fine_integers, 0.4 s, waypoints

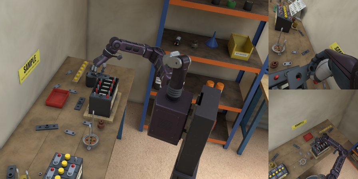R 516 -221 1092, 0 0 -100, 64 77 0, 17, tips 12 24 104, 20 53 105, 5 55 105, -8 35 47, -19 36 43. Base. Camera -36 1020 2011, 20 -78 -59, -93 -34 13
51600,-22103,109201,10751,29511,15,1698,1183,2443,10379,2006,5312,10501,474,5489,10472,-828,3537,4670,-1869,3559,4262,0,0,0

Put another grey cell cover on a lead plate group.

51620,-22028,109221,10748,29510,-15,217,1352,4066,9867,1841,4473,10234,445,4722,10170,-828,3637,4670,-1844,3562,4256,-163,80,-586
